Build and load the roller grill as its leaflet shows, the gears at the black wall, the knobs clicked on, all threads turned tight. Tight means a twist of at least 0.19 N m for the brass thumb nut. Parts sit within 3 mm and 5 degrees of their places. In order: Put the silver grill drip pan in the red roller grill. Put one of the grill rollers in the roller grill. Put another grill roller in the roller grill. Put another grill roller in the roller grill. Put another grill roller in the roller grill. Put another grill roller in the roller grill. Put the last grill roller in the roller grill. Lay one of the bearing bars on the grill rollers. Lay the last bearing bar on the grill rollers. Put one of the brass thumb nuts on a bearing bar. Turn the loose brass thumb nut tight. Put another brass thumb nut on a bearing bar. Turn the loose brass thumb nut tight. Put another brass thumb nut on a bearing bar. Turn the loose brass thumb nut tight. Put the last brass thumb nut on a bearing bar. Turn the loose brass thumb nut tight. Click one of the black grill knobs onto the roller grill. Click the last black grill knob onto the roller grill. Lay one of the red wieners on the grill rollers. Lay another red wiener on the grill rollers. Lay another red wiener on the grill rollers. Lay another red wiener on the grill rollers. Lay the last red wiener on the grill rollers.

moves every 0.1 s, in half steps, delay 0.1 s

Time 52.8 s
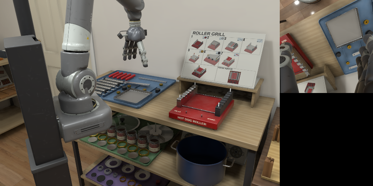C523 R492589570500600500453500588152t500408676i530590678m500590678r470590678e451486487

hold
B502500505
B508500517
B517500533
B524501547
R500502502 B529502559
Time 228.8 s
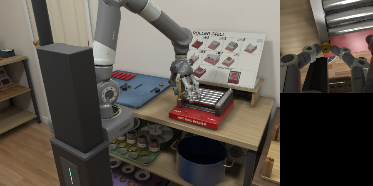C523 R546627540500600500551500414019t500477675i530595676m500520677r470594676e473505501

R500500500500596500500
R500500500500594500500
R500498500500594500500
R500500500500596500500
R500500500500596500500
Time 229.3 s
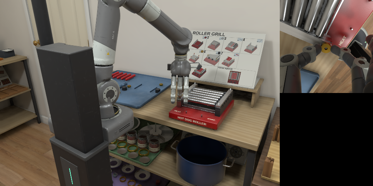C523 R546627540500600500472500404020t500477675i530595676m500520677r470594676e473505502

R500500500500594500500
R500500500500594500500t500512496m500483494
R500500500498584500500m500482493
R500500500498548500500
hold
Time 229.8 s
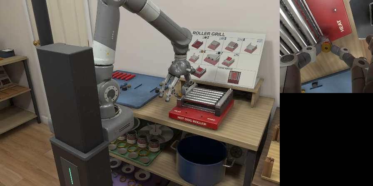C523 R546627540500600500408500460019t500477675i530595676m500519677r470594676e472505502

R500500498t500510496i500499501m500485494
Rt500509497m500486495
R500500498500500500500t500506498i500499500m500491497
Rt500501499i500500499m500498499
Rt500499500i500501499m500501500
Rt500498500m500502500
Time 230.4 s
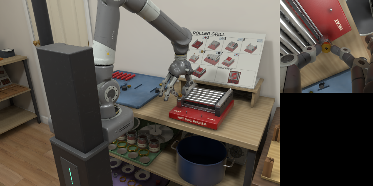C523 R546627540500600500406500466020t500477675i530594676m500520678r470594676e472505502

Rt500497500m500503500
hold
Rt500498500
Ri500508496m500502500r500509496
R500500502500500502500i500518490m500502500r500517491
R500502502497500507500i500518490r500517491e517504504
R502504502495500513500i500515490r500516489
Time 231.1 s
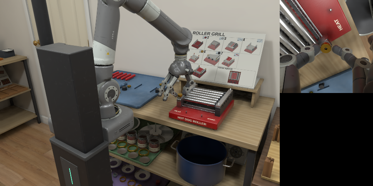C523 R546627540499600500406499466028t500473675i530602672m500524678r470602673e472505503

R504508499495500513500t500499500i500512491r500514489
R502512500496500511500i500510493
Rt500497501i500506496r500507495
Rt500497502i500503498
R496512499497500503500
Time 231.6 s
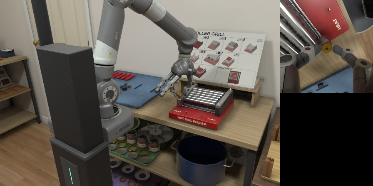C523 R547627540491600498406491466027t500475674i530623659m500525678r470622659e478506505

Rt500495503
hold
R495514497t500501502i500501499m500496500r500501499
R495518497t500502501
R495522497497500505500t500503501m500496500
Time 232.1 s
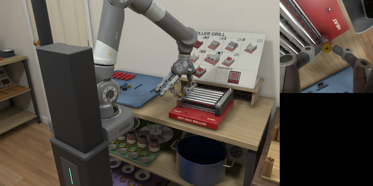C523 R547627540491600497406491467026t500475675i530624658m500525678r470623658e478506505

Rt500503501m500501500
Ri500502498r500502498
hold
Rt500503501
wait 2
R491522496495508507500t500503499i500501499m500491497r500502498
R491522496495516507500t500512496i500498501m500476491r500499501
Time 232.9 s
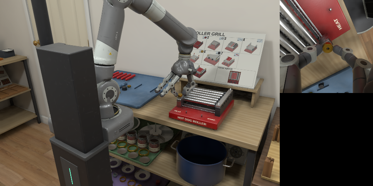C523 R547627541492600498406491467023t500479675i530622659m500525678r470622659e478506505

R493522495497520505500t500521490i500495504m500463482r500495504
R493520495497518505500t500523490i500493506m500460480r500492506e503506524
R493518495i500494504r500491507
Ri500495503r500492506
R493518495497502505500i500496503r500492505
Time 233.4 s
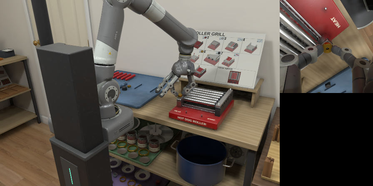C523 R547628541491600499403490479017t500481673i530612668m500521677r470614666e477507507

Ri500492505r500494504
R493518495497504505500r500495503
R493518495497510505500i500497502r500494503e500506527
R493518495497516503500i500497501r500495503e492506539
R493518495497518503500e488508541
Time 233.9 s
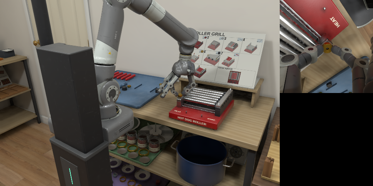C523 R547628541490599499402490483017t500482673i530605672m500521677r470603673e477507509

R493518495497518503500i500498501r500496502e491508543
R493518495497516503500i500496502r500498501e492508539
hold
R493512497498504502500m500462481r500498501
Ri500497501
